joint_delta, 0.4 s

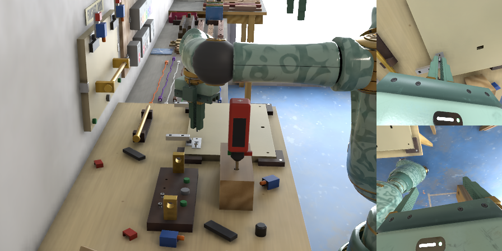R joints 124 65 -86 105 -130 146 -48, 438 -344 281, -1 1 -100, 57 -82 -1, 110. L joints 102 34 -99 95 -119 98 -64, 525 155 62, 0 0 -100, -100 8 0, 8. Torso joints 269. Base. Camera -78 1306 593, 44 -81 -38, -88 -48 0

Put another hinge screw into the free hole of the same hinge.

L492501498499496492503492 B500500500
